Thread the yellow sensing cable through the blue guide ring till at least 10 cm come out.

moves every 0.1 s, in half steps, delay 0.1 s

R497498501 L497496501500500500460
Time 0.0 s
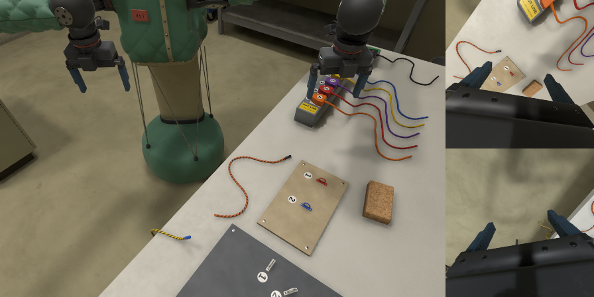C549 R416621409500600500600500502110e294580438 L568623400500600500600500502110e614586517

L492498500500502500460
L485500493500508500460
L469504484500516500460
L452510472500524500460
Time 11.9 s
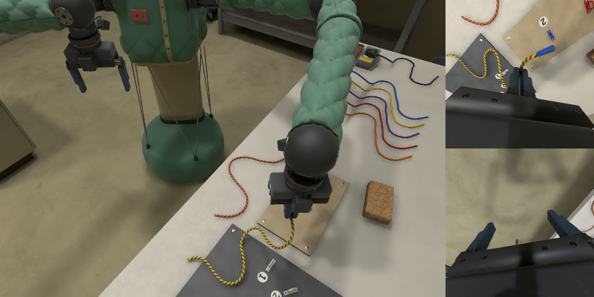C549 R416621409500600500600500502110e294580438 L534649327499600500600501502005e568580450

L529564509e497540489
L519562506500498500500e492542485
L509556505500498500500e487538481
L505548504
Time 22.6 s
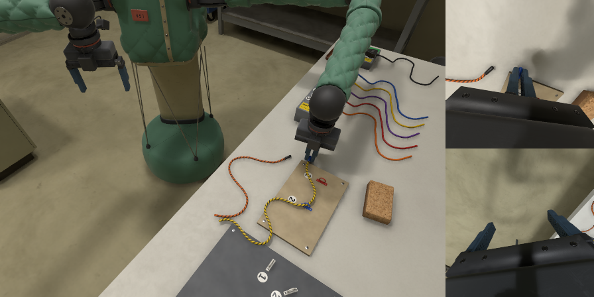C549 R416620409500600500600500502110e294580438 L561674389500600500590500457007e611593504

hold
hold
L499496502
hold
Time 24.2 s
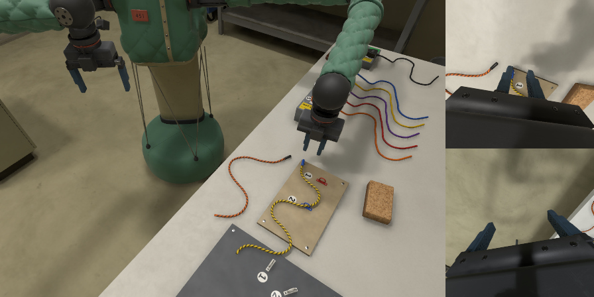C549 R416621409500600500600500502110e294580438 L562663390500600500590500456030e611592506

L499408502e492472491
L499426502
L497446501
L497472501
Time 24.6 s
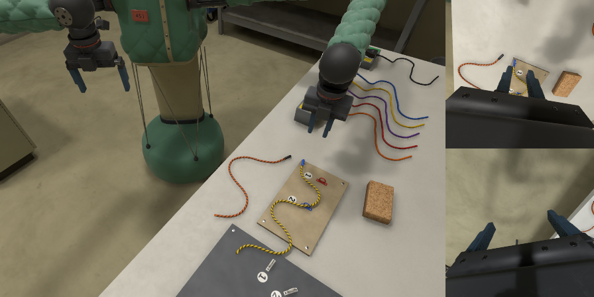C549 R416621409500600500600500502110e294580438 L562643390500600500590500456030e611586507

L499486502
hold
L497496503
hold
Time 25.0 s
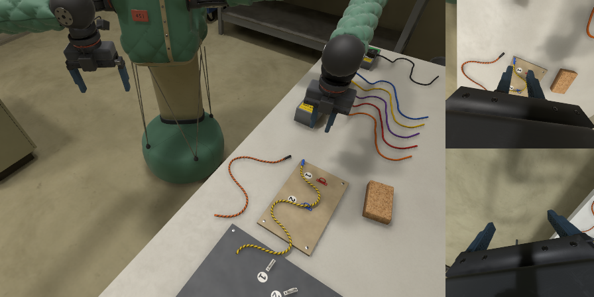C549 R416621409500600500600500502110e294580438 L562641390500600500590500456030e611586507

hold
hold
hold
hold
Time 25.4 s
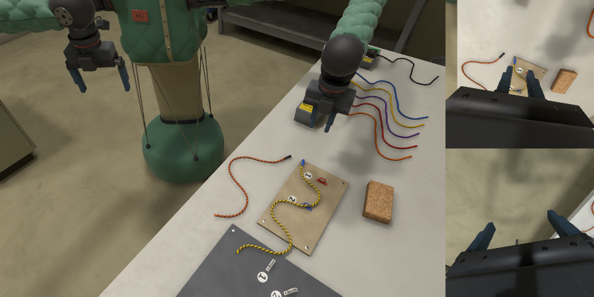C549 R416621409500600500600500502110e294580438 L562641390500600500590500456030e611586507

hold
hold
hold
hold
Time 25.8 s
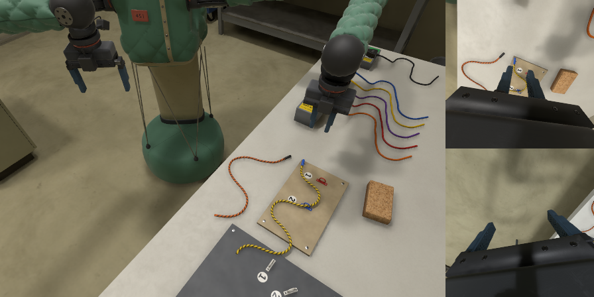C549 R416621409500600500600500502110e294580438 L562641390500600500590500456030e611586507

done
